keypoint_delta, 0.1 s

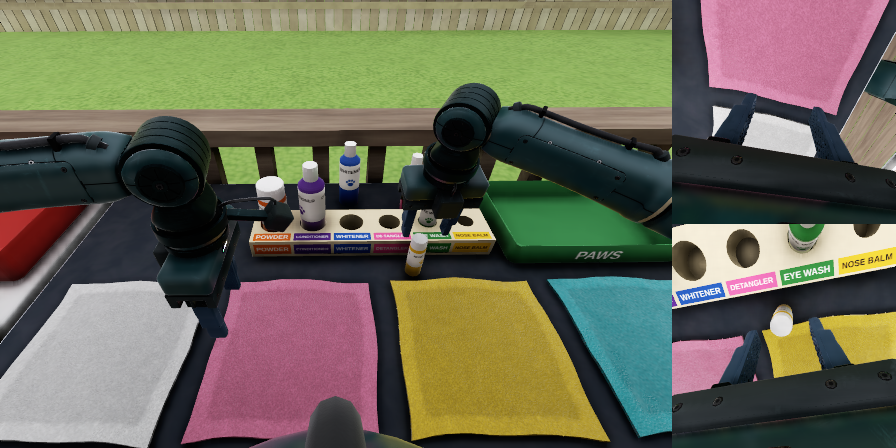R 149 365 398, -1 98 17, 100 0 6, 55. L -142 354 241, 0 100 0, 0 0 -100, 60. Base. Head 0 42. Camera 483, 0 67 74, 100 0 0

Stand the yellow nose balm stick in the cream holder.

R500505500500500502500500502 L500500500 B500500500 E499501
